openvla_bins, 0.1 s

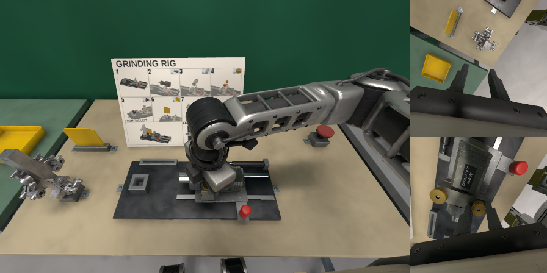R 7 116 401, 0 65 76, 55 64 -54, 27. L -438 -65 238, 0 64 76, 27 74 -62, 40. Base. Head -5 50. Camera 501, 0 -64 -77

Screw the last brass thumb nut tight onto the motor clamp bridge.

128 128 128 127 127 127 92 128 128 128 128 128 128 93 128 128 128 128 128
